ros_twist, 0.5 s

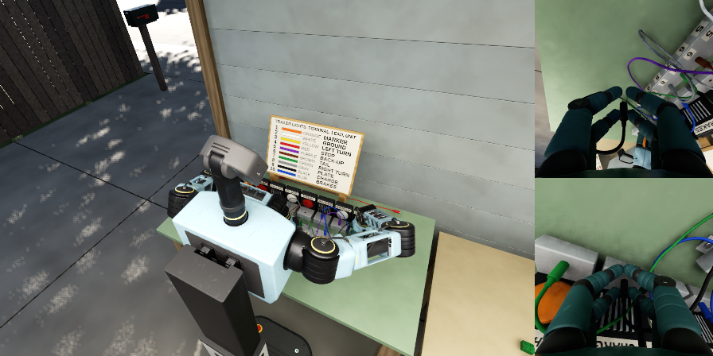R 568 -258 53, 30 11 -95, -40 92 -2, 0, tips 19 -7 131, 19 7 132, -19 13 132, -19 -13 132. L 352 -31 146, 16 -28 -95, 91 42 3, 4, tips 19 10 131, 19 -10 131, -19 -11 131, -19 11 131. Base. Camera -316 -362 1154, 63 41 -66, 49 -87 -9

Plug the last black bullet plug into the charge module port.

right_twist: {linear: {x: 0.000, y: 0.000, z: 0.000}, angular: {x: 0.00, y: 0.00, z: 0.00}}
right_gripper: {position: 0.019}
right_thumb: {thumb_x: 0.000, thumb_y: -0.017, thumb_z: 0.001}
right_index: {index_x: 0.000, index_y: 0.020, index_z: 0.001}
right_middle: {middle_x: 0.000, middle_y: 0.018, middle_z: 0.000}
right_ring: {ring_x: 0.000, ring_y: -0.018, ring_z: 0.000}
left_twist: {linear: {x: -0.001, y: 0.000, z: 0.000}, angular: {x: 0.00, y: 0.00, z: 0.00}}
left_gripper: {position: 0.004}
left_thumb: {thumb_x: 0.000, thumb_y: 0.000, thumb_z: 0.000}
left_index: {index_x: 0.000, index_y: 0.000, index_z: 0.000}
left_middle: {middle_x: 0.000, middle_y: 0.002, middle_z: 0.000}
left_ring: {ring_x: 0.000, ring_y: 0.000, ring_z: -0.002}
cmd_vel: {linear: {x: 0.000, y: 0.000}, angular: {z: 0.000}}
